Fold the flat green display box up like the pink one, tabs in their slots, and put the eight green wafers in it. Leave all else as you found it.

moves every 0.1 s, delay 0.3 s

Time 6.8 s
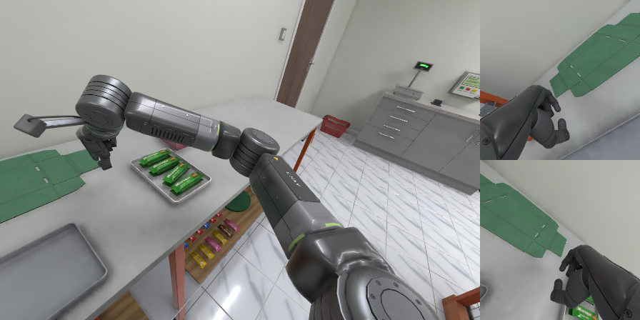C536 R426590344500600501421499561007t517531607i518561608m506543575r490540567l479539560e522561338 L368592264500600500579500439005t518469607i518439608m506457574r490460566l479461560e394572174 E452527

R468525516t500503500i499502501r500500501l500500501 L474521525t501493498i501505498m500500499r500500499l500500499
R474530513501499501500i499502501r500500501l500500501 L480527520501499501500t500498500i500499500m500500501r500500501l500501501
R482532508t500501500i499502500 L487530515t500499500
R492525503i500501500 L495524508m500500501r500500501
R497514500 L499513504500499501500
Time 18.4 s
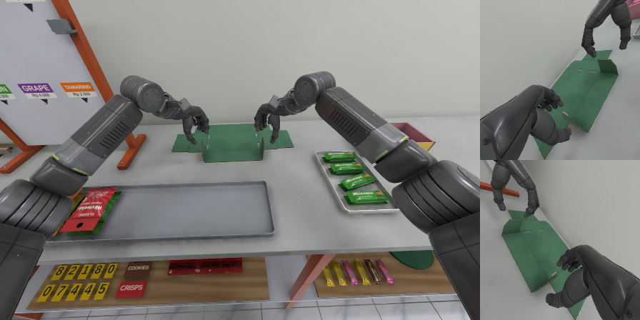C543 R524588378490599508441487579051t515509625i521575626m504574625r487577622l472575609e584563291 L469588375510599509449513415041t515480624i521426625m504422625r488421622l472419609e411572290 E504528

R500498497507480495500t500503500m500498500 L501499497507519506500m500501500r500503500l500503500
R500498497508480495500t501513498i500491498m500495499 L501498497507519506500t501487497i499507498m500504499
R500498496508481495500t500503500i500499500m500499500 L501498497507520505500t500499500i500501500m500501500
R501499496507481495500t500509498i500496499m500498499 L501499497507520505500t501491498i500505499m500503499e503497502
R500499497507481495500t499498501i500504501m500502501 L501499497507519506500t500505501i500497501m500500501
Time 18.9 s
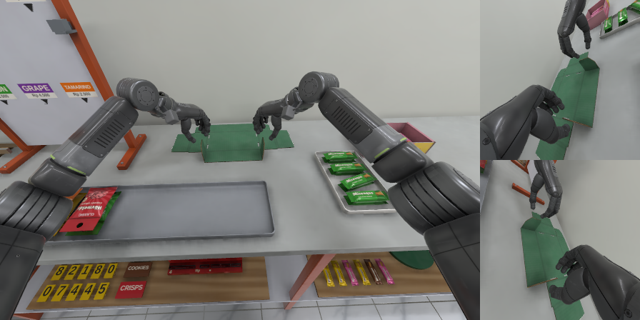C543 R524588378494598518417485554032t516522624i521568625m504569625r487569622l472572609e582564292 L469588375505598518424515437028t515474624i521432625m504430625r488430622l472428610e411572290 E504528

R500499497507481496500m500501500 L501499497507519506500t500504501
R500499497508481496500 L501499497507519506500
R502500497507480495500t500499500 L501499497507520505500
R501500497507480495500 L501499497507519505500
R500501496507480495500 L500501497507519506500
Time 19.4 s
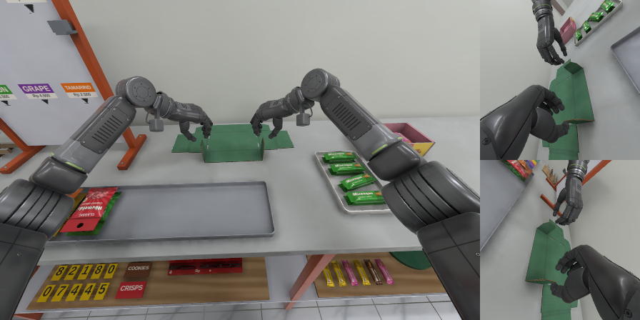C543 R524588377494596528404487523029t515525625i521569625m504569625r487569622l472572609e579564292 L469588375503596528406513467028t515474624i521432625m504431626r488431622l472428610e412571291 E504528

R501503496508481495500 L500503497507519506500
R501505497506485496500 L501505498505515505500
R502507498 L500506498
R501506498 L501505499
L500503498500500500500
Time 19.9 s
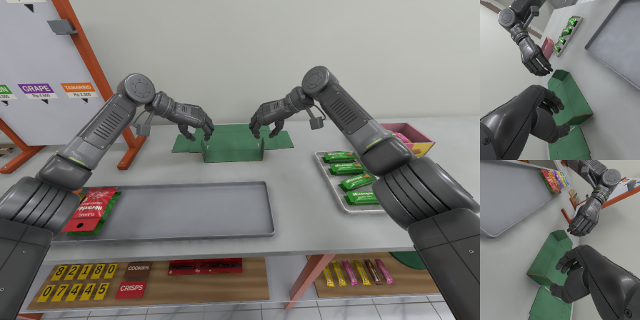C543 R524590377491593536401494491029t515525624i521569625m504569625r487569622l472572609e575562293 L469590374505593537400506498029t515475624i521432625m504431626r488431622l472428610e414571292 E504528

hold
hold
L501498499
R500502499t500503500i500496500m500497500r500497500l500497500 L501502499t500496500i500503500m500504500r500504500l500503500
R501515500t500505500i500495500m500496500r500495500l500495500 L501514500t500495500i500504500m500506500r500505500l500505500
R501527501i500495500m500496500r500495500l500495500e499511500 L501527501t500495500i500505500r500506500l500505500
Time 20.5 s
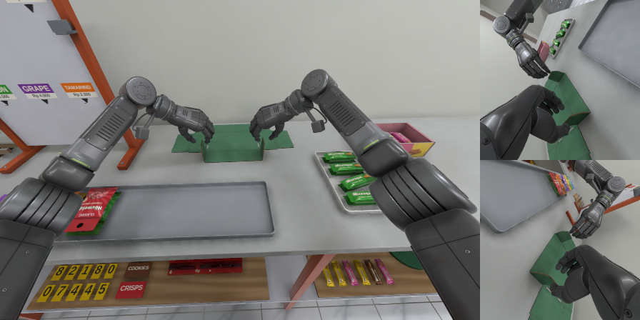C543 R524591377491593537401495490029t515525624i521569625m504569625r487569622l472572609e575563293 L469592374505593537400506500029t515475624i521432625m504431626r488431622l472428610e414572292 E504528

R500532500t500504500i500494500m500496500r500495500l500494500e499514499 L502532501t500495500i500505500m500506500r500506500l500505500
R499527499t500504500i500495500m500496500r500495500l500494500 L503528500t500496500i500505500m500506500r500506500l500506500
R498518498i500494500m500496500r500495500l500494500 L503518499t500496500i500505500m500506500r500506500l500506500
R499511498t500504500i500494500m500496500r500495500l500494500 L502511498t500496500i500505500m500506499r500506500l501506500
R500505498t500504500i500494500m500496500r500495500l501494500 L501504499t500496500i500505500m500506499r500506500l501506500
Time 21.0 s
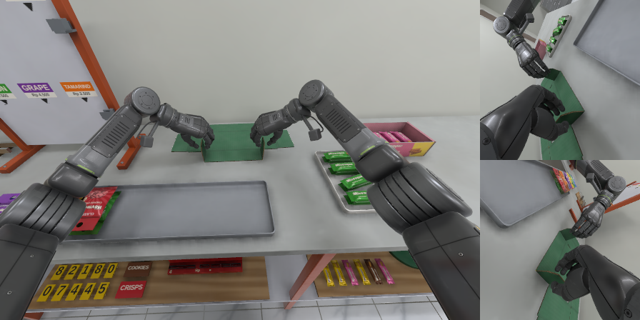C543 R524601377491593536401495490018t515530624i521562626m504563625r487563622l472565610e575568293 L470601374505593537400506500016t515469624i521437625m504438626r488438622l472434610e414577291 E504528

Rt500504500i500494500m500496500r500495500l501494500 L501502499t500496500i500505500m500506500r500506500l500506500
R500500498t500504500i500494499m500496500r500495500l501495500 Lt500495500i500505500m500505500r500505500l500506500
Rt500504500m500496500r500495500 Lt500495500i500505500
Rt500501500i500498499m500496500 Lt500494498i500503499m500501499r500504500l500505499
Rt500499500i500499500m500495500 L500500499t502484493i500507496m500504497
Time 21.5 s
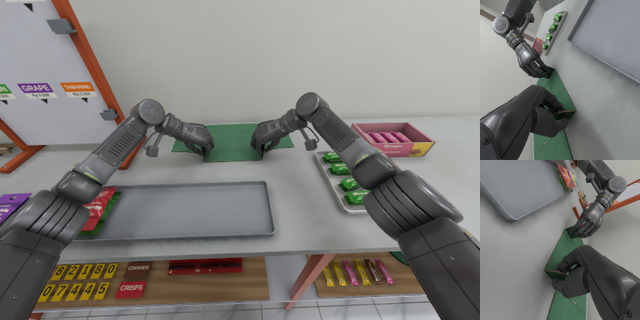C543 R523606377491593537401495490005t515536624i521554626m504557625r487555622l473556610e574570293 L470606375505593537400506500002t515463625i521445626m504447625r488447622l472444610e415579291 E504528

Rt500507498i500496499m500500499r500496500l500497500 Lt503475488i499512494m501507496
R501498498501500500500t501518494i499491497m500498498 L501498498t503473487i499513494r501505497
R501496497503500500500t503528489i499486494m500496497 L501495497502500500500t503474488m501508496r501506497l501501500
R501492495504500500500t503528487i499484492r501495498 L501491495504500500500
R501485492505500500500i498483492m500495498r502493497l500499500 L501485492505500500500
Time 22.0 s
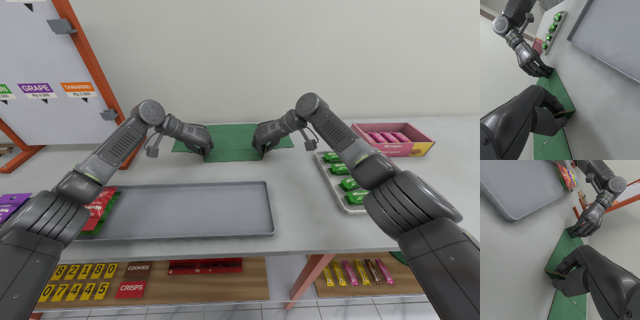C543 R523606377491593537401495490001t515537624i521552626m504552625r487550622l473552610e575570293 L470606375505593537400505500000t516461624i521447625m504448625r487450623l472449609e415579291 E504528

R501480488505500501500 L500480489505500500500e488495495
R502477485t504526488 L501477487504500500500e488493496
R502479485t502527488 L501478486
R501486490 L501487490
hold
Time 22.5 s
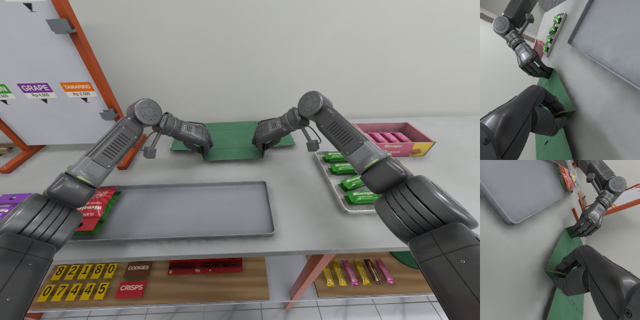C543 R524601375491590543401495489000t517539624i526551625m504551624r488549622l473550610e583572290 L470601372505590543400505501000t516461624i521448625m505449625r487451622l473450609e410578288 E504528

hold
R501499499
Rt500528487i493483492 L500498499
R503492488501500500500 L502492490
R505483473502501500500 L505482476502501500500
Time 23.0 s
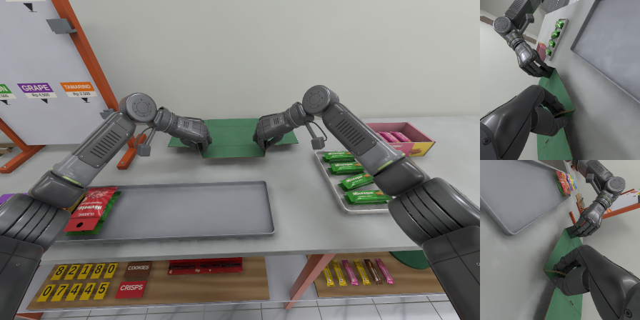C543 R524596372491590543401495489000t518538624i527551625m504551623r488549622l473550610e585571290 L470596369505590544400505501000t516461624i521448625m505449625r487451622l473450609e408577288 E504528

R508477460e536501485 L508477463
R509477454501502500500i500484493r501494497 L509476458502502500500
R510484453500502500500 L509483457t502475488r502506497
R510490452499503500500 L509489457500502500500
R510495451499503500500i495482491 L510495455499502500500
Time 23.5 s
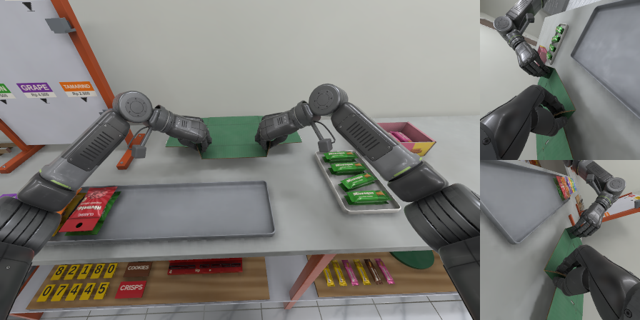C543 R526590361491589545401495490000t515539624i519551625m504551624r488549622l473550610e597572284 L472590359506589545400505502000t516461624i521448625m505449625r487451622l473450609e402577284 E504528

R510497450 L510496455499503500500
R511499450500502500500e530502475 L510498455e486499488
R511499450499503500500e529499474 L510498456500502500500
R510499450499503500500 L510499455500502500500
R510499450499502500500 L510499455500503500500
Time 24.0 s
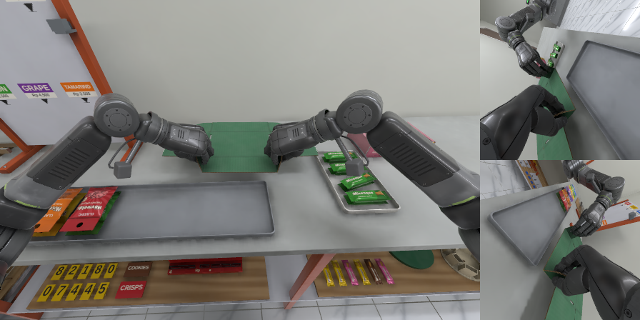C543 R531587339493589546400495494000t517539624i523551626m504551624r488548622l473550610e613574274 L477586339508589545400505506000t516461624i521448625m505449625r488451622l473450609e395577278 E504528

R510499450500502500500 L510499455500503500500
R511499451500503500500t500527488 L510498456
R508499460 L508498464500502500500
R505499475 L505499478
R502499490 L502500491
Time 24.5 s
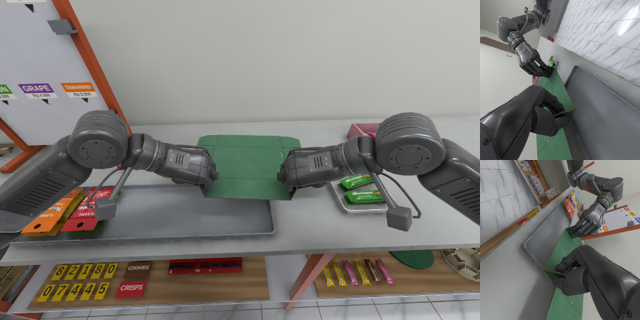C542 R536587315495589546400495499000t517539624i523551626m504551624r488548622l473550610e626573260 L482586318509589545401505511000t516461624i521448625m505449625r488451622l473450609e390577273 E504528

hold
R500499499 L500499499
hold
hold
hold
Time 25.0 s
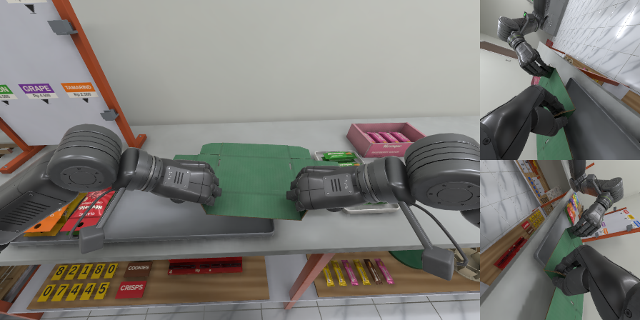C542 R538587307496589546400495500000t516539624i523551626m504551624r488548622l473550610e628573257 L484587310510589545401505512000t516461624i521448625m505449625r488451622l473450609e389577273 E504528

hold
L499499500
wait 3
B500498500
B500494500
B500489501
B500483502
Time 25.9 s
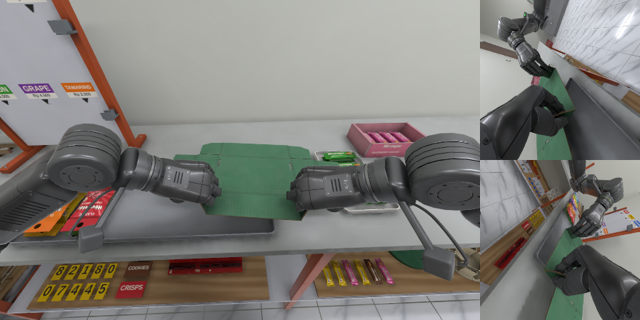C542 R538587306496589546400495500000t516539624i523551626m504551624r488548622l473550610e629573257 L484586310510589545401505512000t516461624i521448625m505449625r488451622l473450609e389577273 E504528

B500477502
B500471502
B500466502
B500460503
Ri497481491r501494496 B500456503
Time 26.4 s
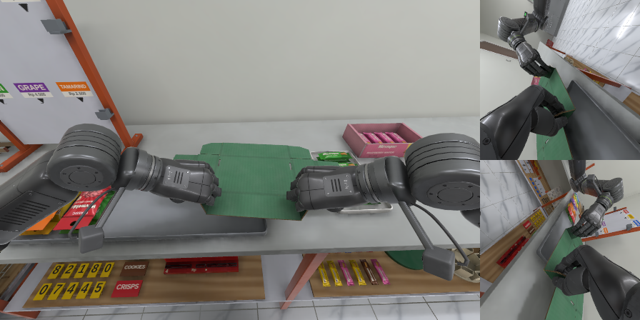C542 R538587306496589546400495500000t516539624i523551626m504551624r488548622l473550610e631573256 L484586310510589545401505512000t516461624i521448625m505449625r488451622l473450609e391577273 E504528

B501451504
B501447504
Ri499482492r501495497 B501443504
B500439504
B500437505
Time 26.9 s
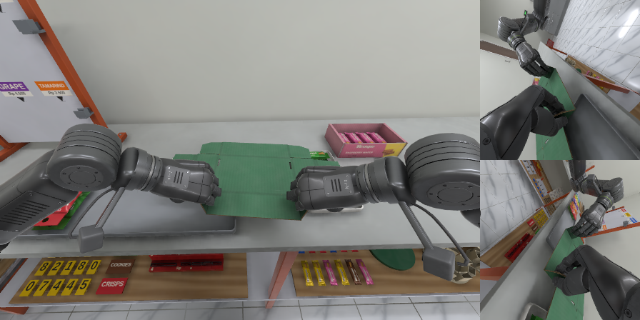C542 R538587306496589546400495500000t515539624i520552626m504551624r488548621l473550610e632573257 L484586310510589545401505512000t516461624i521448625m505449625r488451622l473450609e392577273 E504528

B500434505
Ri498481491r500496498 Lt502475489i498512495m500507497r501506496 B501431505
B501429505
B500426505
B500425506
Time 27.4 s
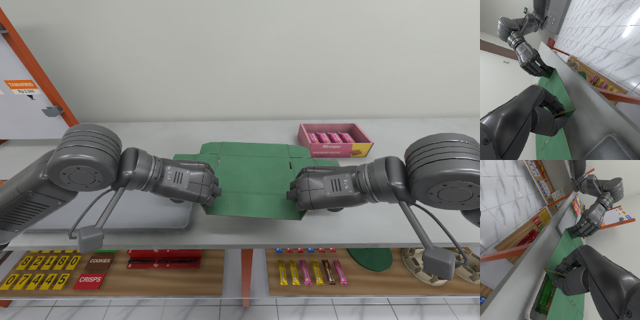C542 R538587306496589546400495500000t516539624i522552626m504551624r488548621l473550610e632573257 L484586310510589545401505512000t516461624i521448625m505449625r488451622l473450609e393577273 E504528

Ri500483492m501496498r502495498 Lr500504497 B501425506
B501425506
B500425505
Rt501526488i499482491m500497499 B500426505
B501427505
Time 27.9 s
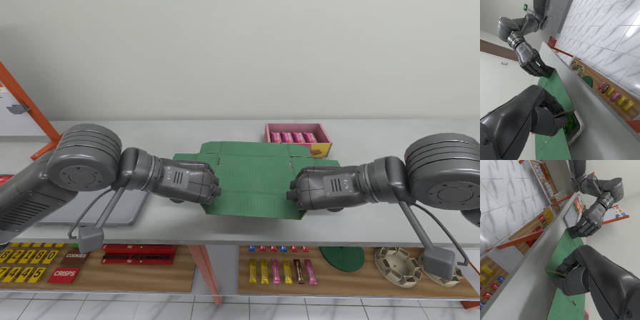C542 R538587306496589546400495500000t515539624i520551626m504551624r488548621l473550610e632573257 L484586310510589545401505512000t515461624i519448625m504449625r488451621l473450609e393577273 E504528

B501429506
B501430506
Ri501483492 Lt502475488i501512495r501503499 B500432505
B500435504
B500439504
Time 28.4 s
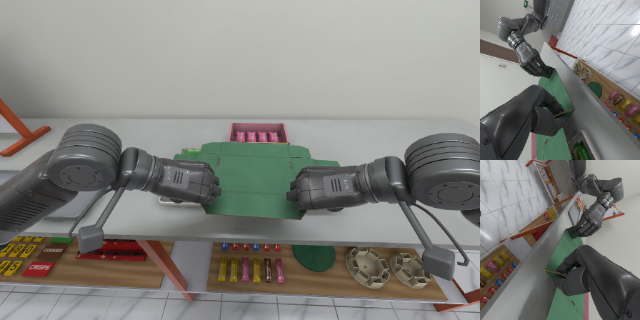C542 R538587306496589546400495500000t515539624i519551625m504551624r488548622l473550610e632573257 L484586310510589545401505512000t515461624i519448625m504449625r487451620l473450609e393577272 E504528

B501442505
B501446504
R499499500500501500500 B500451504
B500455503
B500460503
